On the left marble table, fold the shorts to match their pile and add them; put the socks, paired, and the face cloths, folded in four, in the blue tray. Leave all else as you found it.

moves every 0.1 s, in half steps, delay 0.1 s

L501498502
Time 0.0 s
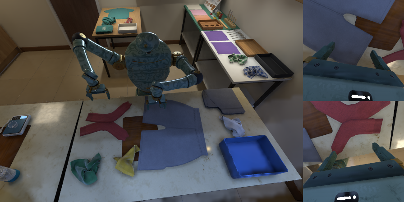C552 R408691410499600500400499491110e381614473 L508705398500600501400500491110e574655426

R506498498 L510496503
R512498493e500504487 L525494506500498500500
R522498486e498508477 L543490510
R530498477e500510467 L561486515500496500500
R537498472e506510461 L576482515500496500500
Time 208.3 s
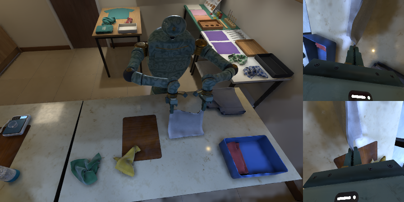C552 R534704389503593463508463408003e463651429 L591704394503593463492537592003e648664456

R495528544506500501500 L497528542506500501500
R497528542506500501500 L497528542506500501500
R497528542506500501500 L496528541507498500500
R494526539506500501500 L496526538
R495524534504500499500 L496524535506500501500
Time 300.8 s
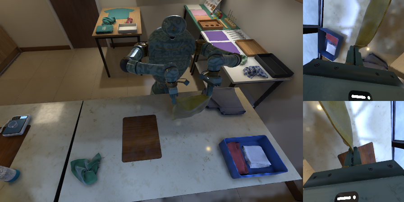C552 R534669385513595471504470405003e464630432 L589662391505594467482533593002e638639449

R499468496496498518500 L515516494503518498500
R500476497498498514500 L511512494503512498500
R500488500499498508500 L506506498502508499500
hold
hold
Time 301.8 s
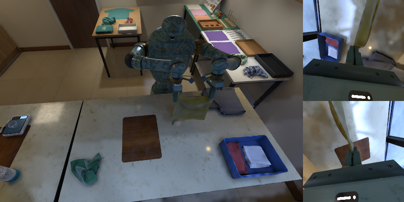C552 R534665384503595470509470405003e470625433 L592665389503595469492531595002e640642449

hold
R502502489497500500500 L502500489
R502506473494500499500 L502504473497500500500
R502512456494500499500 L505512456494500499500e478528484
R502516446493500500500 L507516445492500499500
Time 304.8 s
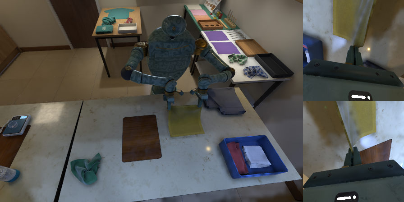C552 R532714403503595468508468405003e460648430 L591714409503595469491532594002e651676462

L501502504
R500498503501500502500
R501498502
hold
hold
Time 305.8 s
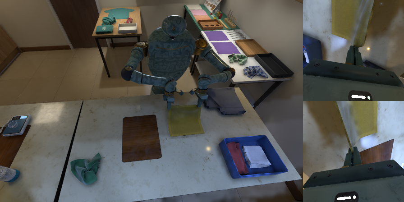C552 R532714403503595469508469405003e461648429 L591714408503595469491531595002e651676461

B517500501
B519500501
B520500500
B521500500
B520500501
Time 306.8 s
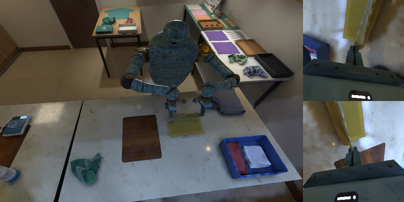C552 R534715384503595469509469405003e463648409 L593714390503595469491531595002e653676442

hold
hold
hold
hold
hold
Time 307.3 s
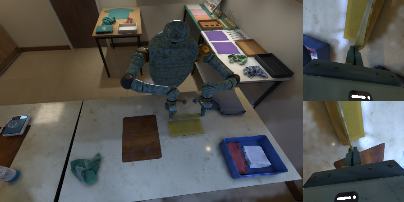C552 R534715384503595469509469405003e463648409 L593714389503595469491531595002e653676442

hold
hold
R501502494503500500500 L501502494503500500500
R502506486508500501500 L502506489508500501500
R505512476513500500500 L502512483513500500500
R506518471516500501500 L503518478516502501500
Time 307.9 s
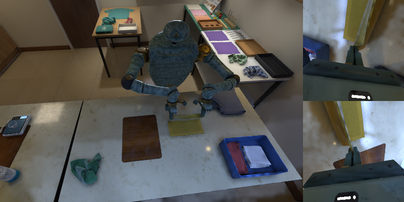C552 R534716381502597475509474404003e464650409 L593716387503597474491526596002e651676441

R503524468518500501500 L504524475520502503500
R505526466521500502500 L504528472520500503500
R505528466520500503500 L504530472520500503500
R505532466517500502500 L504532472518500501500
R504536469517500502500 L506534471518500501500
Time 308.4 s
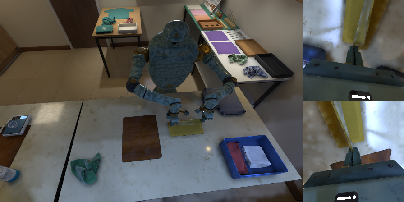C552 R536724372501600492509492401003e472656408 L595724380501600492491508599002e644678436

R503538470518500501500 L505536474518500501500
R502538473518500501500 L505538476517500502500
R503538478517500502500 L503538480516500501500
R503538480514500502500 L502538483514500502500
R501534484511500502500 L502534486511500502500
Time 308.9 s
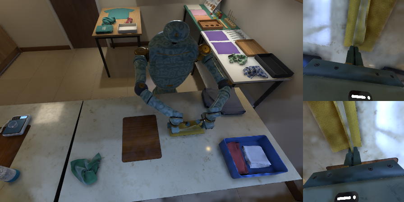C552 R537734365499600509509509401003e486665409 L596734373499600509491491599002e633680431

R500528490508500501500 L500528490508500501500
R501520494506502501500 L500518493507500500500
R502510499 L500510497
R500502500501500502500
hold
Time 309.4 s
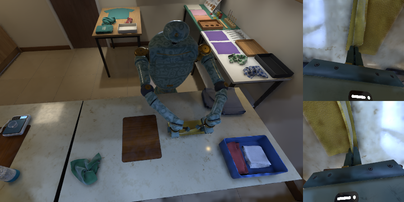C552 R537739363499599514509514401003e493669410 L596739371499599514491486599002e628681429

hold
hold
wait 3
R496498501
R493498500500500500510 L500498500500500500510
R493498498500500500507 L500498497500500500508
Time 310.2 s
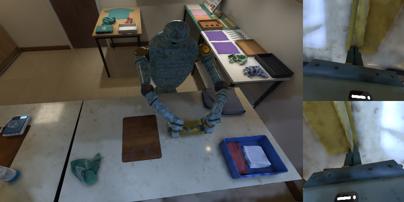C552 R536739363499599514509514401013e493669410 L596739371499599514491486599008e628681429

R498500494500500500507 L500500493500500500512
R501500492 L501500492
R500500490500500500512 L501500492500500500510
R501500492 L500500490
R501500492 L500500490
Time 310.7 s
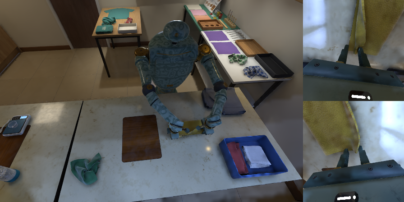C552 R536739361499599514509514401030e495669411 L596739369499599514491486599030e626681428

hold
hold
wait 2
R500498500
R500498497 L500498497
R501498494494500499500 L501500492497500500500
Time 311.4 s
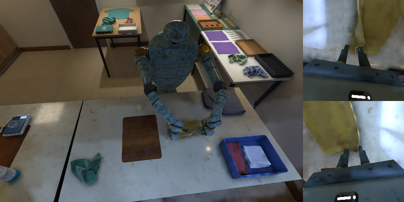C552 R536739360499599514509514401030e499669411 L596739368499599514491486599030e625680427

R501498492490500497500 L502500483493500500500
R501498484486500498500 L503500478489500498500
R502498483486500498500 L502500473489500498500
R502496483486500498500 L502500473489500498500
R500492487487500500500 L502494479489500498500
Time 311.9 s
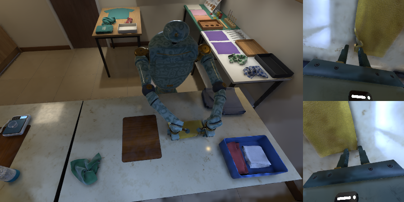C552 R536739356500600504509504400030e494668410 L597740362499600507491493599030e622680426

R498484491490500500500 L503484488492500499500
R496478495494500499500 L505478494493500500500
R496478498496500498500 L503478498
R497484500497500500500 L503484500497500500500
hold
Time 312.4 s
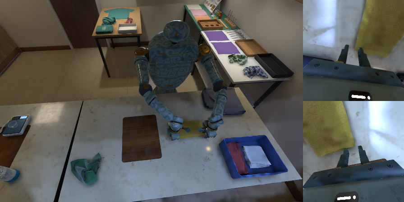C552 R536735354500600497509497400030e489666409 L597736360500600501491499600030e625679426

hold
hold
hold
R500498503
R501498504500500500497 L500498503500500500497
R502498513 L497498512
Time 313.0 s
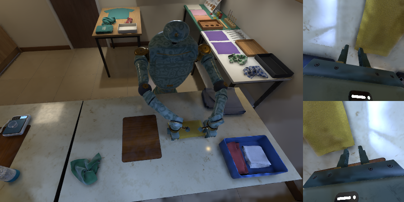C552 R536735354500600497509497400030e489666409 L598735360500600500491500600030e625679426

R505500524500500500494e485490496 L492498523500500500495
R509500538503500500500 L489498538
R511500549504500499495 L484498549500500500495
R512500553504500499500 L484502552
R514500552503500500496 L484502552500500500496
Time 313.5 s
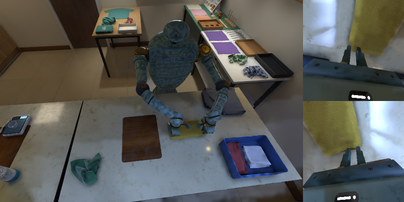C552 R538735363500600499509499400017e483664408 L595735368500600500491500600017e633682431

R516508548503500500500 L483506550
R516514545 L483512548
R512518536 L486516538
R509516526 L490516527
R505510514 L495508514
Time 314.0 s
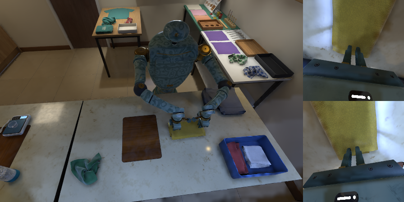C552 R542738374500600500509500400013e482665408 L591738380500600499491501600013e638685435

R502502506500500500503 L499502506501500502503
hold
R498498501500500500496 L500498500500500500495
hold
hold
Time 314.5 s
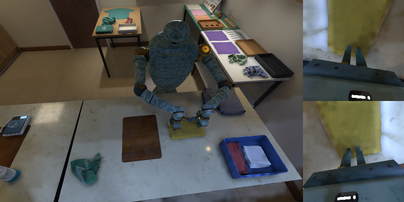C552 R542739375500600500509500400016e481665408 L591739381500600500491500600011e638685436

L500500503
hold
hold
R500510500 L500508500
R501518502 L500518500
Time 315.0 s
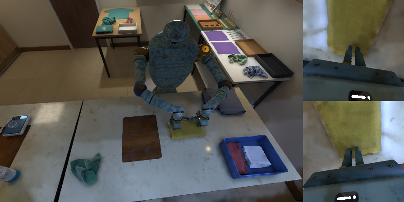C552 R542739375500600500509500400011e482666409 L591739381500600500491500600011e638685436

R501518502 L500520500
R500514500 L500512500
L498506501
R500506500
L500502500
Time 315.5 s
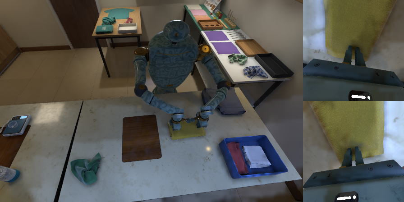C552 R542742375500600500509500400011e482667409 L590743381500600500491500600011e637687436

hold
hold
R499504506 L500502503
R497502510 L499502508
R497502512 L498500511
R496502515 L497500512
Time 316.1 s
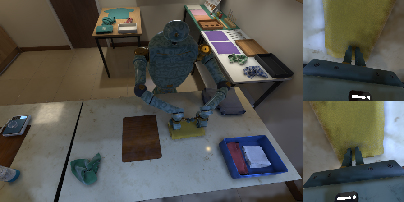C552 R542742376500600500509500400011e481667409 L590743382500600499491500600011e638687437

R496502518 L495502514
R495502516 L496500515
R495502516 L498500514
R496502515 L497500512
R497502512 L497500510
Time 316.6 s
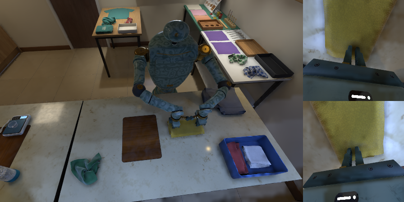C552 R541742380500600500509500400011e479667409 L589743386500600500491500600011e640688438

R497504510 L498500507
hold
R498502504 L500500503
R497502502
hold
R498500501 L500498500
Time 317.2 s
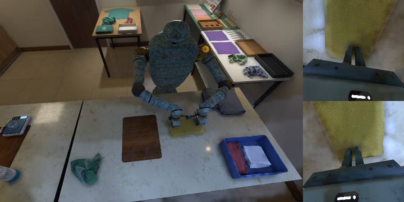C552 R541742381500600500509500400011e478667409 L589743387500600500491500600011e640688438

R499488498 L500486497
R500474493500500500508 L502472493502500499508
R500470480503500500500 L508470484503500500500
R500474467506500501516 L514476472506500501508
R500484450506500501500 L520484457507500500500
